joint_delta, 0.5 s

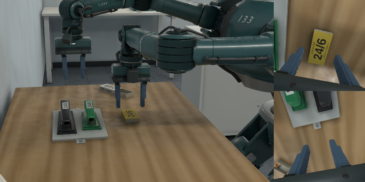R joints 108 27 -113 68 -70 84 -53, 573 -194 115, 0 -1 -100, 100 0 0, 42. L joints 90 3 -92 88 -90 88 -6, 410 -69 53, 0 0 -100, -100 1 0, 64. Torso joints 247. Base. Camera 613 1060 445, -18 -94 -29, -98 19 1

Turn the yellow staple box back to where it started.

L468493472488471470499473 B500500500
